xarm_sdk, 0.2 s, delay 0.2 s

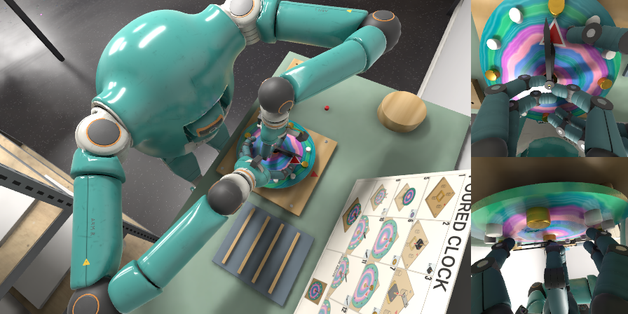R 335 37 909, -13 79 -60, -99 -12 6, 112, tips 0 -65 145, 12 65 146, -12 64 146. L 326 61 907, -1 1 -100, 20 -98 -1, 0, tips 0 11 131, 12 -12 134, -12 3 126. Base. Camera 531 -219 1594, -35 25 -90, 74 67 -10
right.set_servo_cartesian([335.5, 37.1, 908.5, 174.0, 53.2, -88.1])
right.set_gripper_position(754)
right.move_thumb(0.0, -64.9, 145.5)
right.move_index(11.5, 64.5, 146.3)
right.move_middle(-11.5, 63.5, 146.4)
left.set_servo_cartesian([325.6, 61.2, 906.9, -179.3, 0.4, 11.5])
left.set_gripper_position(0)
left.move_thumb(0.0, 11.1, 131.4)
left.move_index(11.5, -12.0, 134.2)
left.move_middle(-11.5, 3.4, 126.4)
base.move(0.0, 0.0, 0.0)

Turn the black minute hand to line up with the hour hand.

right.set_servo_cartesian([335.2, 37.2, 897.5, 173.4, 52.3, -88.7])
right.set_gripper_position(755)
right.move_thumb(0.0, -67.9, 145.5)
right.move_index(11.5, 59.5, 147.5)
right.move_middle(-11.5, 63.9, 146.2)
left.set_servo_cartesian([327.0, 62.4, 914.8, -179.6, 0.1, 11.6])
left.move_thumb(0.0, -9.9, 115.5)
left.move_index(11.5, 12.1, 116.3)
left.move_middle(-11.5, 10.4, 121.4)
base.move(-0.1, 0.0, 0.0)
